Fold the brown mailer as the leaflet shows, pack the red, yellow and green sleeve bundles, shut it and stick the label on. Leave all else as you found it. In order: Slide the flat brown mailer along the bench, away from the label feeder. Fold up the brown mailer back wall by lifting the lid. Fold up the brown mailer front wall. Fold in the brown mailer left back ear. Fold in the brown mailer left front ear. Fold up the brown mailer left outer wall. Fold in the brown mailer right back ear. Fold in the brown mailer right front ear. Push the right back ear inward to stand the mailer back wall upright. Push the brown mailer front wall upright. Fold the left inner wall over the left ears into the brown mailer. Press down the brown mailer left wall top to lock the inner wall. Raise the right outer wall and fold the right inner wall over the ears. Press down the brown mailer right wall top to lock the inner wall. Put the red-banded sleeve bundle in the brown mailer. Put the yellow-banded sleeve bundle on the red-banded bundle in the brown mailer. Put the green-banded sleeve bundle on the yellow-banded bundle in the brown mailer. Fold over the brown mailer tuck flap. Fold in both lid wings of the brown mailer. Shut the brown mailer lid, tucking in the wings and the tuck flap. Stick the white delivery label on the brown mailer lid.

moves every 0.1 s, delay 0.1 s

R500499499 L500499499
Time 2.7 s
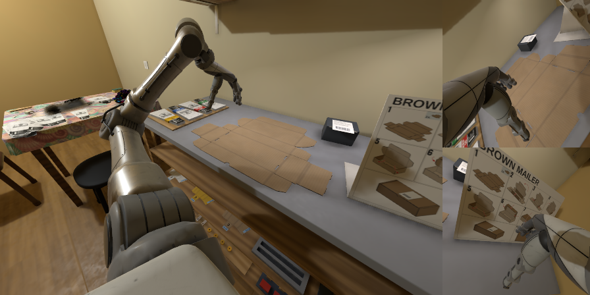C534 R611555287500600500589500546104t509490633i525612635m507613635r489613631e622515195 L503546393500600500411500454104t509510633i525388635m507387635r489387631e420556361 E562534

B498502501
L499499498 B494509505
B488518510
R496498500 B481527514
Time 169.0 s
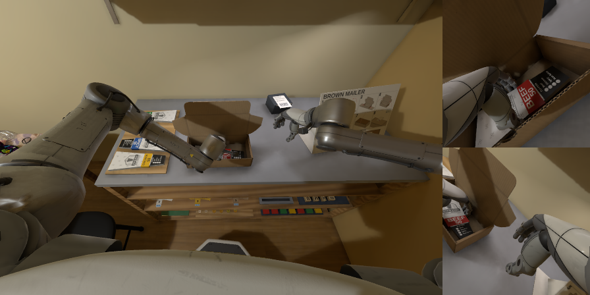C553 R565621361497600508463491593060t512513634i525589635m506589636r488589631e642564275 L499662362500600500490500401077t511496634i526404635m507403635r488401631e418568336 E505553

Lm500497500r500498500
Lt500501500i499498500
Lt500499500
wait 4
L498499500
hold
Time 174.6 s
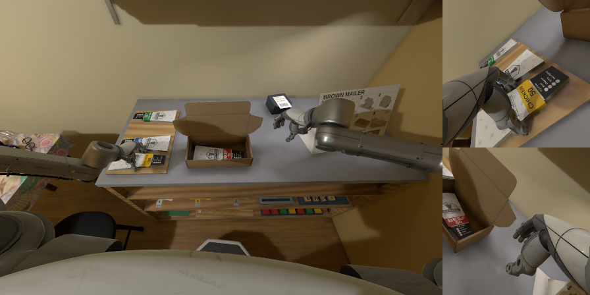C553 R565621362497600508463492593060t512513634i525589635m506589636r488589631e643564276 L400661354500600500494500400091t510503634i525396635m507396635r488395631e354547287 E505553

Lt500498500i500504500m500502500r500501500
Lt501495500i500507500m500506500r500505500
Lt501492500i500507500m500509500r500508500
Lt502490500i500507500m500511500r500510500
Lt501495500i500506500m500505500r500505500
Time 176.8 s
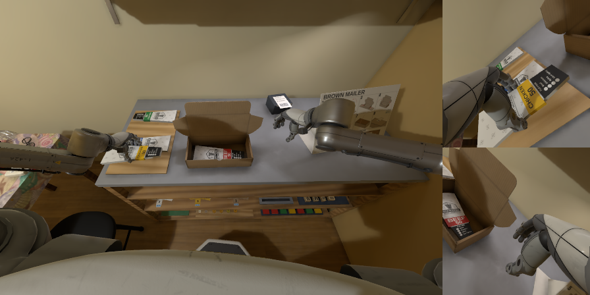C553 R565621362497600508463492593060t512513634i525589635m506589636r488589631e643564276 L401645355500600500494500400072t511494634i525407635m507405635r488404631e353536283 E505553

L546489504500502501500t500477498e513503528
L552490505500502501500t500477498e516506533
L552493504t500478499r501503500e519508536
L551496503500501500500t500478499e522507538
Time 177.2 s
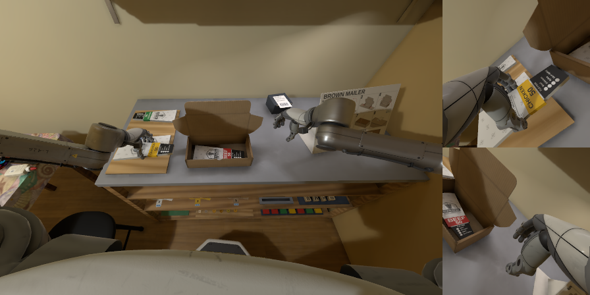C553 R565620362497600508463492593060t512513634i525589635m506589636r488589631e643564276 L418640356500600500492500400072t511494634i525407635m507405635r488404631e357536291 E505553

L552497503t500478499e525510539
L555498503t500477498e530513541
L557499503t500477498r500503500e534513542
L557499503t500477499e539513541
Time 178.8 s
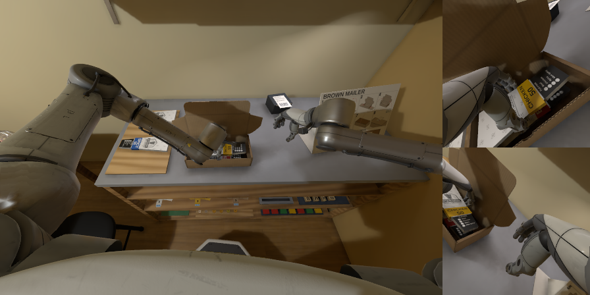C553 R564621361497600508463491593060t512513634i525589635m506589636r488589631e642564275 L499650362499600499491499400072t511494634i525407635m507405635r489404631e417558338 E505553

L498516499t500477499
L499511499501500500500t500483499i500509500m500505500
L499505499t500494500i500503500m500502500r500501500
Lt500501500i500499500m500499500r500499500
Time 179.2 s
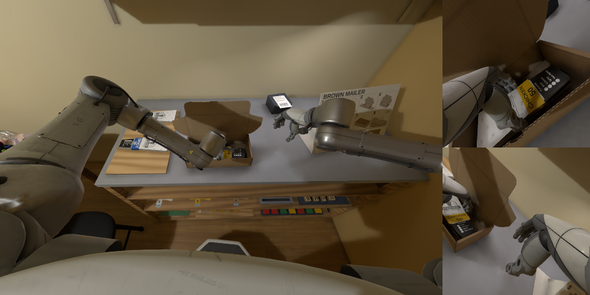C553 R565621361497600508463491593060t512513634i525589635m506589636r488589631e642564275 L499659362500600500491500400072t511494634i525407635m507405635r489404631e418564337 E505553

hold
Li500499500m500499500r500499500
Lt500500501i500499500m500499500r500499500
Lt500502500i500497500m500497500r500497500
Lt499505500i500493500m500495500r500495500
Lt499504499i500494500
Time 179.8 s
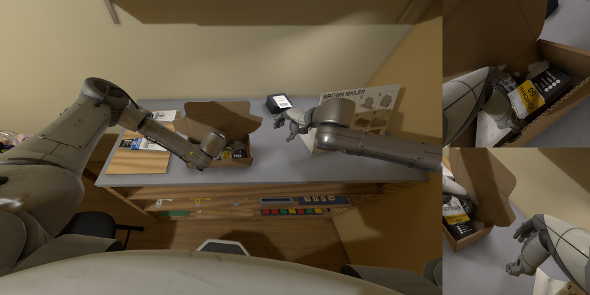C553 R565621361497600508463492593060t512513634i525589635m506589636r488589631e642564275 L499659362500600500491500400078t511497634i525404635m507403635r489402631e418565337 E505553

Lt500502500
Lt500499500
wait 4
L498500499
hold
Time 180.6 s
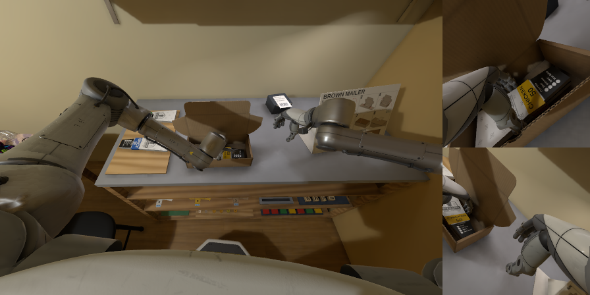C553 R565621361497600508463492593060t512513634i525589635m506589636r488589631e642564275 L498659362500600500491500400085t510500634i525398635m507399635r489398631e418565337 E505553

L498499500
hold
Lm499499500
L499497499
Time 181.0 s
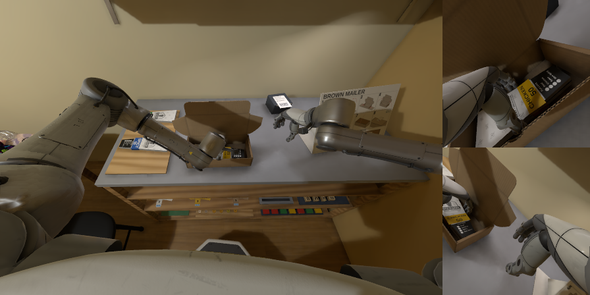C553 R565621361497600508463491593060t512513634i525589635m506589636r488589631e642564275 L498659363500600500491500400085t510500634i525398635m507399635r489398631e418565337 E505553

L499484498
L499469498e496478503
L498460498e494470503
L495460496t500502500i500498500m500498500r500497500e490469501
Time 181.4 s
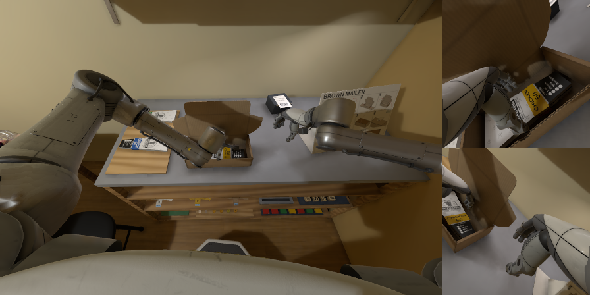C553 R565621361497600508463492593060t512513634i525589635m506589636r488589631e642564275 L498650362500600500491500400085t510500634i525398635m506398635r489398631e417560338 E505553

L480472492t500503500i500497500m500497500e480477496
L463485488e465486489
L452493485e455490483
L448496484e454492479
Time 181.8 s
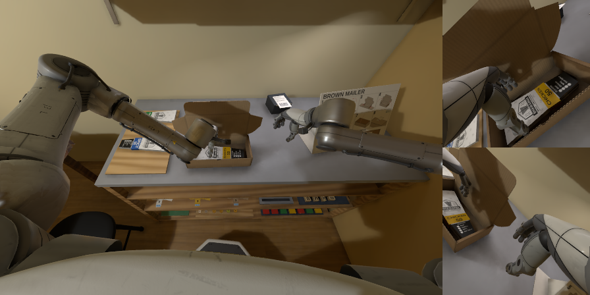C553 R564621361497600508463492593060t512513634i525589635m506589636r488589631e642563275 L487640359500600501491501400091t510503634i525395635m506395635r489395631e407550336 E505553

L447497487e453491475
Re498500503 L447498490e453490471
L446500494e456489469
L446499497e458488466
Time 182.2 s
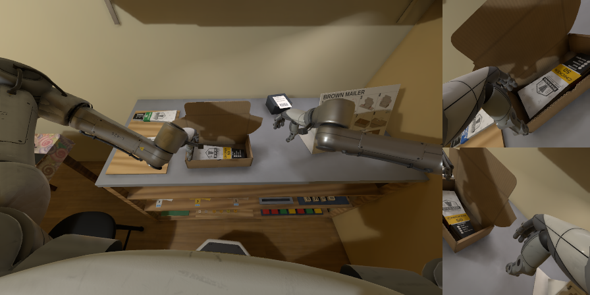C553 R565621361497600508463492593060t512513634i525589635m506589636r488589631e643564275 L465639354500600501491501400091t510503634i525395635m506395635r489395631e387547325 E505553

L446499499e460487464
L447500501e465488464
L451500506e472488468
L455500512500499500500e480489474
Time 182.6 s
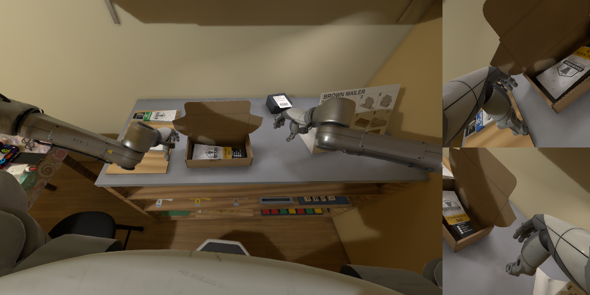C553 R565620361497600508463491593060t512513634i525589635m506589636r488589631e643564276 L442639355500600500491500400091t510503634i525395635m506395635r489395631e369541310 E505553

L461500519500498500500e488490483
L465501525e495494491
L470501533500498500500e499495499
L474501538500497500500e505498507
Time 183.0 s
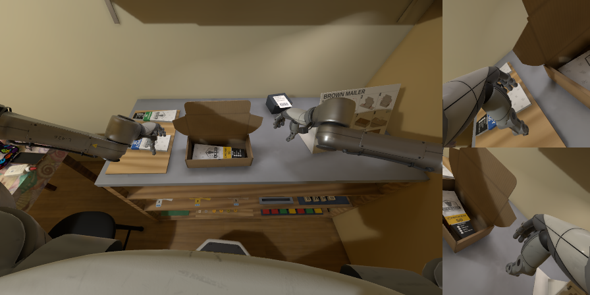C553 R565620362497600508463492593060t512513634i525589635m506589636r488589631e643563276 L425639365500600500492500400091t510503634i525395635m506395635r489395631e363537301 E505553

L479501544501497500500e511500515
L482502548501497500500
L482501550501497501500
L483501550501497501500
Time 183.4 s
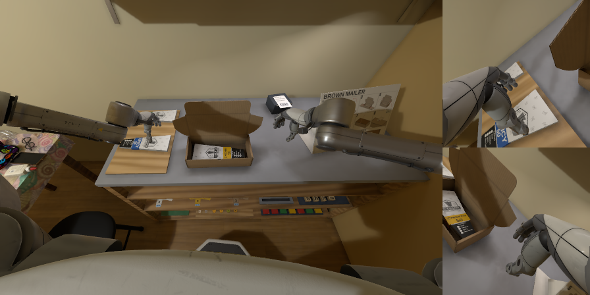C553 R565621361497600508463492593060t512513634i525589635m506589636r488589631e643564276 L416641385501600499497499400091t510503634i525395635m506395635r489395631e366536305 E505553

L483501550501497500500
L483501549501497500500e526505527
L483502549501497501500e532504530
L483502550501496501500e537507532
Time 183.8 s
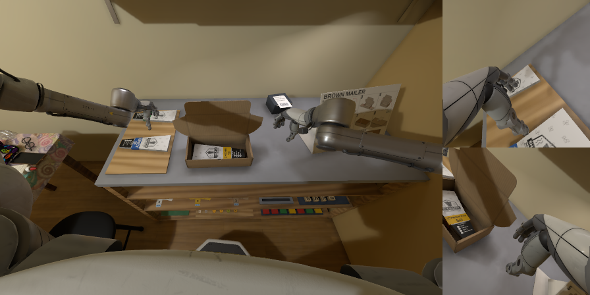C553 R565620361497600508463492593060t512513634i525589635m506589636r488589631e643563275 L409642406501600499501499400091t510503634i525395635m506395635r489395631e375538315 E505553

L483501550501496501500e539513531
L483500549501497501500e542518529
L485501543501497501500e544523528
L490500534e535529518
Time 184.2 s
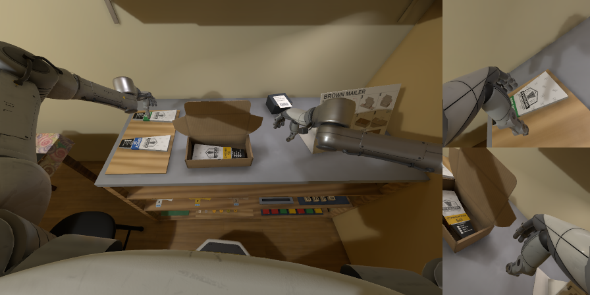C553 R565620361497600508463492593060t512513634i525589635m506589636r488589631e643563275 L401643428501600499505499400091t510503634i525395635m506395635r489395631e391541328 E505553

L495500517
hold
hold
hold
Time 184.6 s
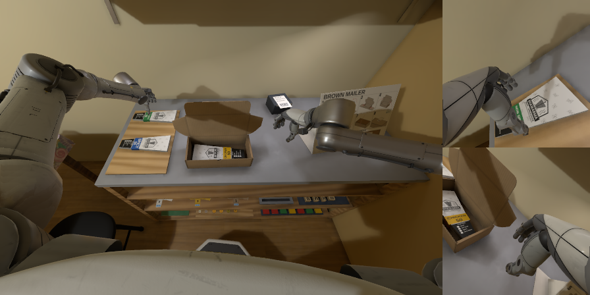C553 R565621361497600508463492593060t512513634i525589635m506589636r488589631e643564275 L399644435501600500507500400091t510503634i525395635m506395635r489395631e399549332 E505553

L502500498
hold
L501506497
L500517497e503525500
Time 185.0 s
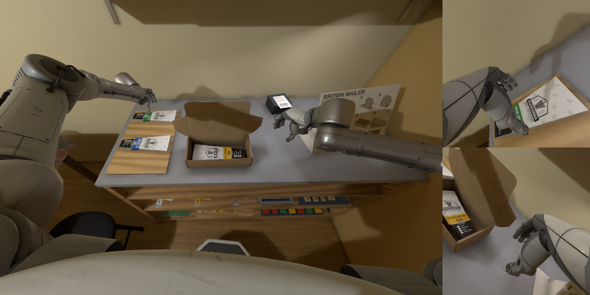C553 R565621361497600508463492593060t512513634i525589635m506589636r488589631e643564275 L399644435500600500507500400091t510503634i525395635m506395635r489395631e400549332 E505553

L499525497
L499527497
L500522498
L500516498
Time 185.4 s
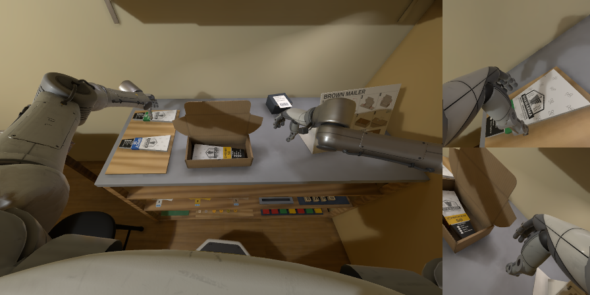C553 R565620361497600508463492593060t512513634i525589635m506589636r488589631e643563275 L399655435500600499507499400091t510503634i525395635m506395635r489395631e402559332 E505553

L501510497
L501509497
L501506497
hold
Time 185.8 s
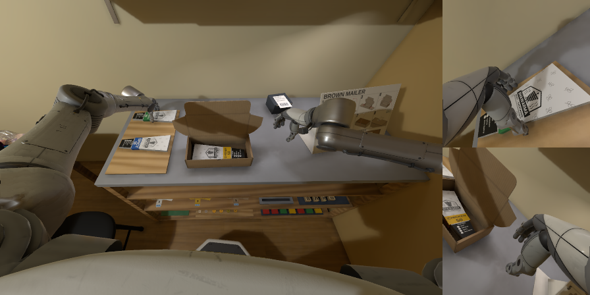C553 R565620361497600508463492593060t512513634i525589635m506589636r488589631e643563275 L398660435501600499507499400091t510503634i525395635m506395635r489395631e404567332 E505553

hold
L501498497
Lt500498500i500504500m500503500r500503500
Lt501494500i500507500m500507500r500507500
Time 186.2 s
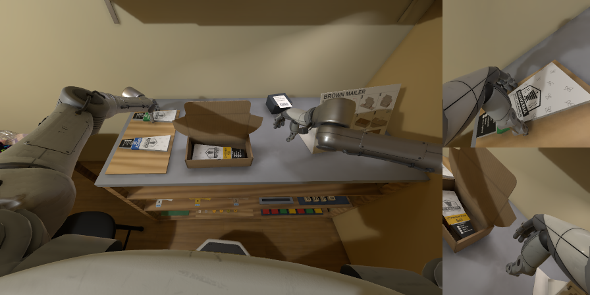C553 R565620361497600508463492593060t512513634i525589635m506589636r488589631e643563275 L398661435500600500507500400091t510503634i525395635m506395635r489395631e405568332 E505553

Lt501491500i500510500m500510500r500510500
Lt502490500i500505500m500510500r500505500
Lt500503500i500505500m500505500r500505500
Lt500498500i500503500m500501500r500505500
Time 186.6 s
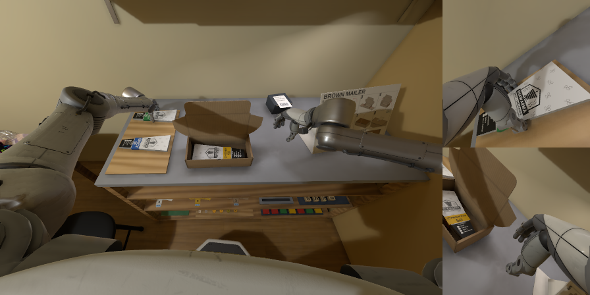C553 R565620361497600508463492593060t512513634i525589635m506589636r488589631e643563275 L398661435500600500507500400076t511496634i525403635m506404635r489404631e405568332 E505553

Lt500488500i499507500m500502499
Lt501477499i499509500m500504499
L501495497t501476499i499511500m500506499r500503500
L501490497t501476499i499513500m500508500
L501482497t501477499i499514500
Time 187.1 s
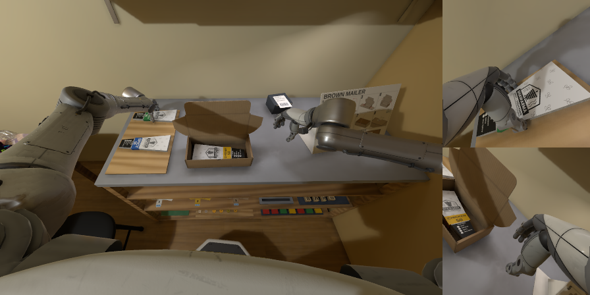C553 R565620361497600508463492593060t512513634i525589635m506589636r488589631e643563275 L398661435500600500507500400074t511495634i525405635m506405635r489406631e405568332 E505553

L501475496t501477499e493475501
L500468496t501477499
L501465496t501476499
L501471496t501476498
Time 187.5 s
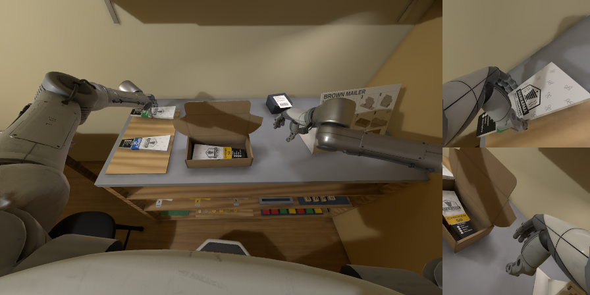C553 R565620361497600508463492593060t512513634i525589635m506589636r488589631e643563275 L398651435500600500507500400073t511495634i525406635m506406635r489407631e401557332 E505553

L501485496t501476498
Lt501476499
Lt501477499
Lt501477499
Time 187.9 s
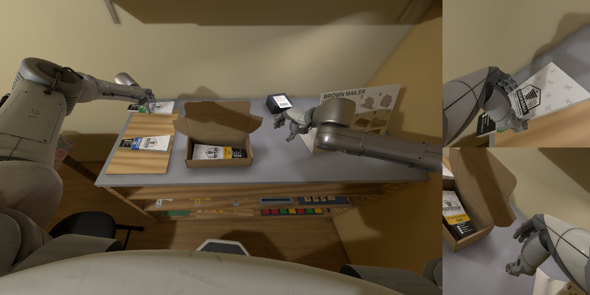C553 R565620361497600508463492593060t512513634i525589635m506589636r488589631e643563275 L398644435500600500507500400073t511495634i525405635m506406635r489407631e398551332 E505553

Lt501477499
Lt501476499i500513500
L502497496t500476499
L503497495t500477499
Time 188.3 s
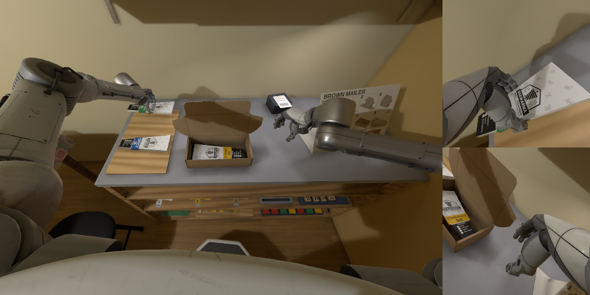C553 R565620361497600508463492593060t512513634i525589635m506589636r488589631e643563275 L398644435500600500507500400073t511495634i525406636m506406635r489407631e398551331 E505553

Lt500476498
Lt500476498
Lt500476498
Lt500477499
L501498488t500477499
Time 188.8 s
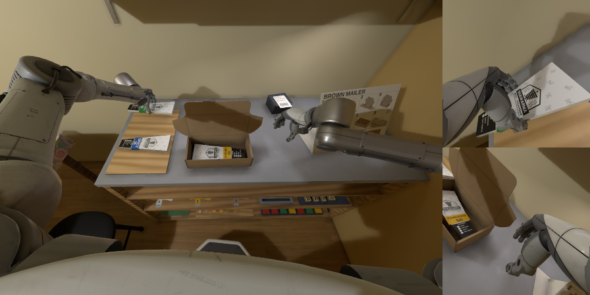C553 R565620361497600508463492593060t512513634i525589635m506589636r488589631e643563275 L399644435500600500507500400073t511495634i525406636m506406635r489407631e398550331 E505553

L504497471t500477499e473488486
L507497454500499500500t500476499
L508497444500498499500t500476499
L509496441t500476498
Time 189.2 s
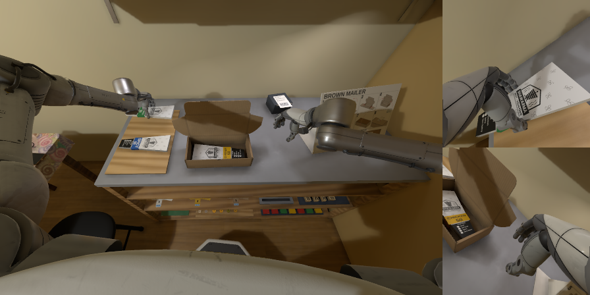C553 R565620361497600508463492593060t512513634i525589635m506589636r488589631e643563275 L401643422499600500508500400073t511495634i525406636m506406635r489407631e386545324 E505553

L510496441499499499500t500476498
L511496442499498499500t500476498e471493470
L510496442t500477499e476492472
L510496442499499499500t500477499e479492473
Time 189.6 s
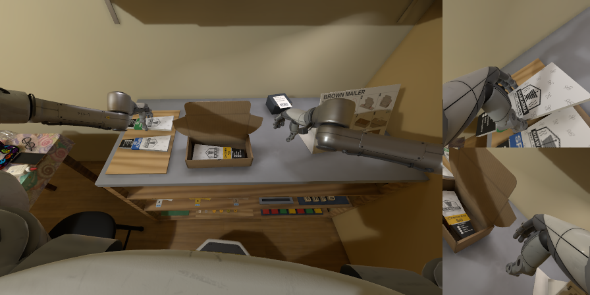C553 R565621361497600508463492593060t512513634i525589635m506589636r488589631e643564275 L404642398499600501511501401073t511495634i525406636m506406635r489407631e369544309 E505553

L509497441499498499500t500477499e481495473
L510496443t500476499e483496474
L511497445499499499500t500476499e486496477
L516497451499498500500t500476499
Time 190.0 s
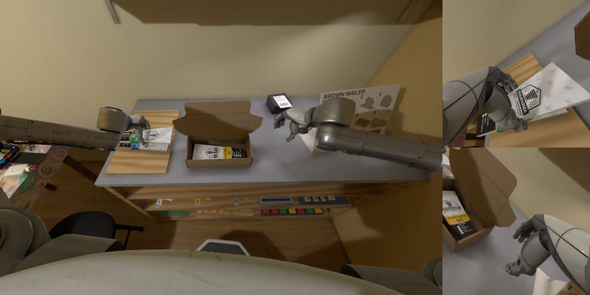C553 R565620361497600508463492593060t512513634i525589635m506589636r488589631e643563276 L408640374500600501513501401073t511495634i525406636m506406635r489407631e360540297 E505553

L523497459t500476498
L532498469t500476498
L540498480t500476498
L547499490t500477499r500504500e519511531
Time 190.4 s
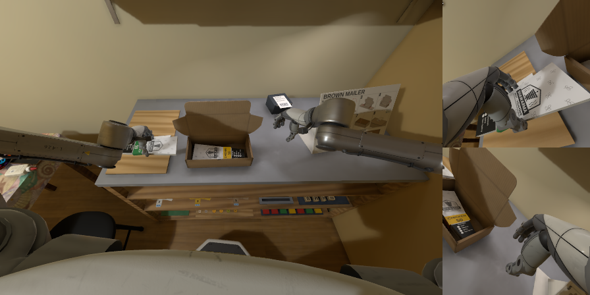C553 R565621362497600508463492593060t512513634i525589635m506589636r488589631e643564276 L419639358500600501515501401073t511495634i525406636m506406635r489407631e357541293 E505553

L553500498t500477499
L556499503t500476499
L557499503t500476499e536517542
L557498502t500476499e540515541
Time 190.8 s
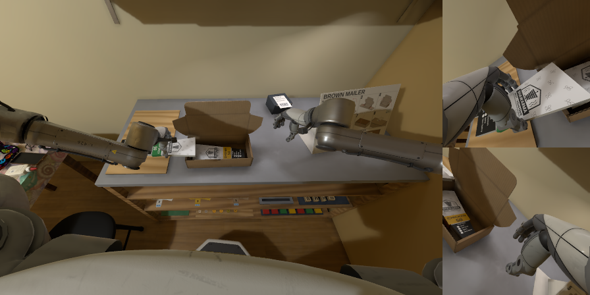C553 R565621362497600508463492593060t512513634i525589635m506589636r488589631e643564275 L441640358500600500515500401073t511495634i525406636m506406635r489407631e367548307 E505553

L557498502t500476498e544515539
L557498503t500476498e546514536
L557499503t500476498e548512533
L556499503t500476499e549512529
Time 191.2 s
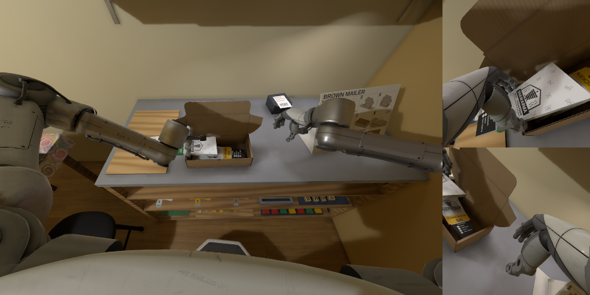C553 R565621361497600508463492593060t512513634i525589635m506589636r488589631e643563275 L466640359499600500515500401073t511495634i525406636m506406635r489407631e385554324 E505553

L556499503t500476499e550512525
L554499503t500476499e550511521
L550500503t500476499e548509517
L537510502t500476498e537513510
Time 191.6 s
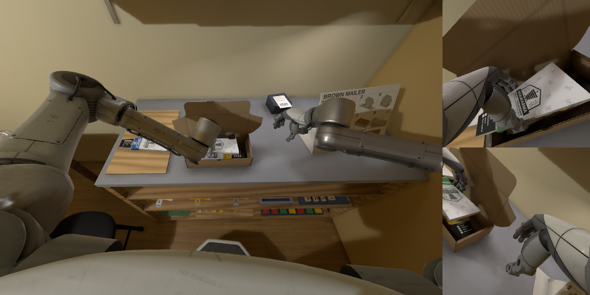C553 R565621361497600508463492593060t512513634i525589635m506589636r488589631e642563275 L492640361499600500515500401073t511495634i525406636m506406635r489407631e412560336 E505553

L518523502t500476498e522519503
L503529502t500476498e509521498
L497526501t500476499e503518497
L498519500t500476499e502514497
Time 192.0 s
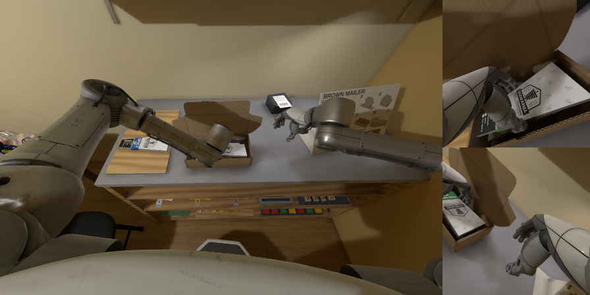C553 R564621361497600508463492593060t512513634i525589635m506589636r488589631e642564275 L497650362499600500515500401073t511495634i526406636m506406635r489407631e418566337 E505553

L499513499t500476499e502510498
L499508499t500488500i499506500m500503500r500502500
L499503499t500500499i500499500m500500501r500500501
Lt500501500m500499500r500499500
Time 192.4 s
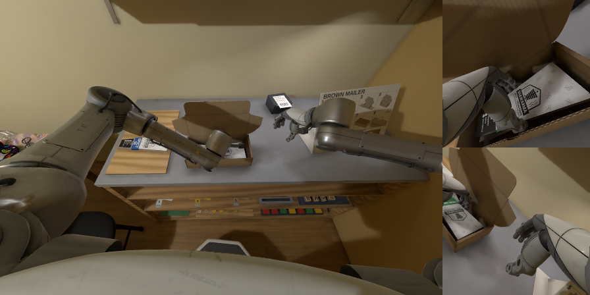C553 R565621361497600508463492593060t512513634i525589635m506589636r488589631e642563275 L498655362500600500515500401074t511496634i525405636m506406636r489407631e419570336 E505553

hold
Li500499500m500499499r500499499
Lt500500501m500499500r500498500
Lt499504500i500495500m500495500r500495500
Li500495500m500494500r500493500
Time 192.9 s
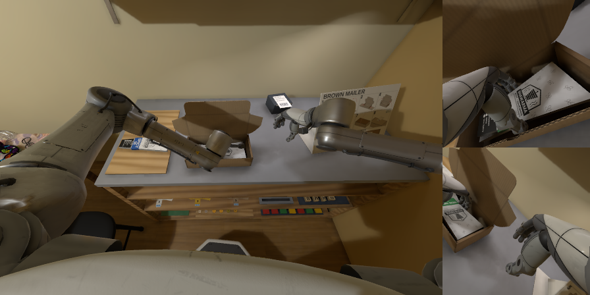C553 R565621361497600508463491593060t512513634i525589635m506589636r488589631e642563275 L498655362500600500515500401079t511498634i525403636m506404636r489404631e419570336 E505553

Lt500502500
Lt500499500
Li499500500
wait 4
L498500500
L497500501
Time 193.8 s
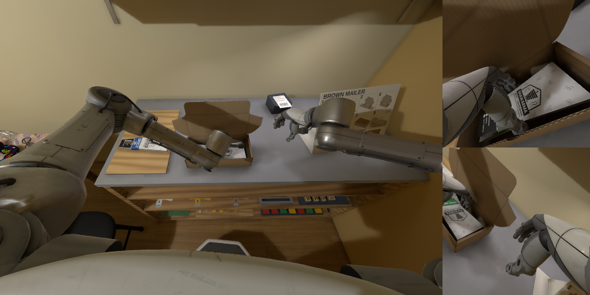C553 R565621361497600508463492593060t512513634i525589635m506589636r488589631e642563275 L498655362500600500515500401085t510500634i525398636m506398635r489398631e419570336 E505553

hold
L498500500
hold
hold
L499483498t500499500m500502500r500502500
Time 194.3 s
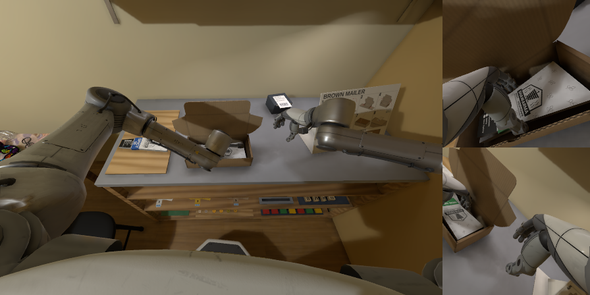C553 R565621361497600508463491593060t512513634i525589635m506589636r488589631e642563275 L497656362500600500515500401085t510500634i525398636m506398635r489398631e418570336 E505553

L499467497t501495500i500504500m500505500r500505500e495479504
L494460496501502500500t501492500i500508500m500508500r500509500e490473503
R498498498500500501500 L487460494501505500500t502490500i500510500m500510500r500510500e480472499
R495498498499502504500 L473462492503510500500t502489500i500511500m500511500r500511500e463471492
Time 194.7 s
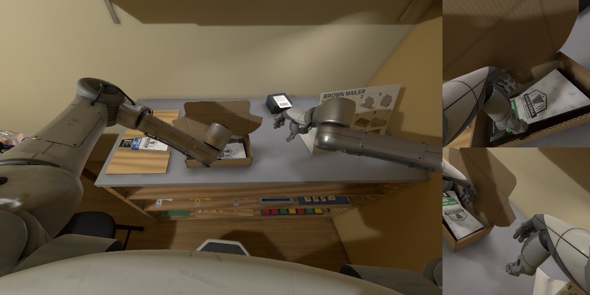C553 R565621361497600508463492593060t512513634i525589635m506589636r488589631e642563275 L496645362500600501513501401077t511496634i525402636m506403635r489403631e416563337 E505553

R491499497499505509500 L461466490504515499500t502489500i500511500m500511500r500511500e450468484
R487499496498508513500 L455468489505517499500t500501500i500501500m500501500r500504500
R485498495497509516500 L455467489505518499500t500491499i500505499m500503499r500504500
R485498495497509517500 L456467490504516499500t500501500i500502500m500502500r500501500
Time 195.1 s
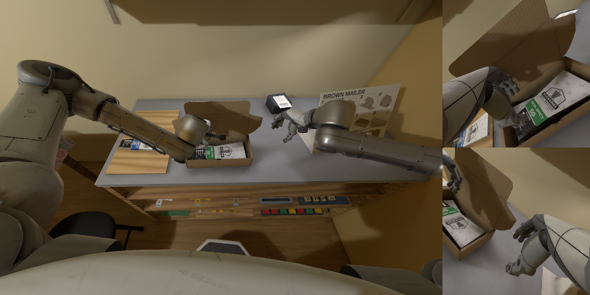C553 R561620360485599506471489595060t512513634i525589635m506589636r488589631e643567274 L482629359502600507494507400054t513484634i525414636m506415635r489416631e395550330 E505553

R486499495498509517500 L458467492503513497500t501496500i500505500m500505500r500503500
R486500495498509517500 L466471497502507494500t500497500i500502500m500501500e456476458
R485500495497509517500 L474475501500500492500t501481497i500510498m500504499e469479466
R486500495497509517500 L479476505498494490500t500500501i500501500m500501500e478483472
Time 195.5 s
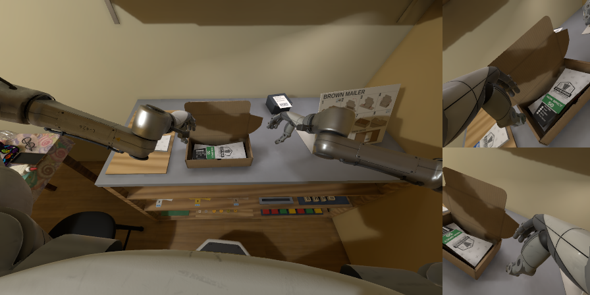C553 R554620359461592506487488598060t512513634i525589635m506589636r488589631e643575270 L465616356508599512476513404048t513482634i525418635m506417635r489418631e372539313 E505553

R486500495498509517500 L481476508497491488500t500499500i500501500e480486473
R485500495498510517500 L482476508497489486500t499508501i500496501e482487474
R484500494498509516500 L483475508497488485500
R483500495499509515500 L483475508497488485500
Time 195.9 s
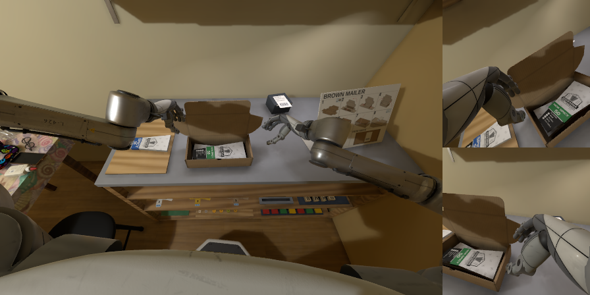C553 R547619358440579510504490599060t512513634i525589635m506589636r488589631e640587265 L457605360524597510490513401042t514477634i525420635m506418635r489418631e363532300 E505553

R483501496500509515500 L483476509497489486500
R483501496500509515500 L484476509497489486500
R482501496501510514500 L485477510497489486500
R479501497502511515500 L491480511497491488500
